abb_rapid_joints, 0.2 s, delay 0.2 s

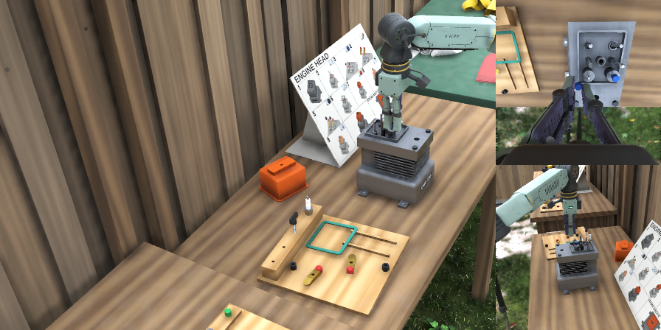R joints 51 107 -66 116 -63 103 -132, 605 74 227, 0 1 -100, 39 -92 -1, 10. Torso joints 619. Base. Camera -441 1065 1088, 73 -39 -56, -53 -84 -11
MoveAbsJ [51.4,107.3,-66.0,115.7,-63.1,102.6,-131.7], vmax, fine, tool0;
g_MoveTo 10.0;
Set_torso [618.6];
Set_base [0.0,0.0,0.0];

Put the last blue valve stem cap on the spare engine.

MoveAbsJ [52.5,107.3,-66.9,114.0,-64.3,102.5,-135.2], vmax, fine, tool0;
g_MoveTo 0.5;
Set_base [-0.1,0.0,0.0];
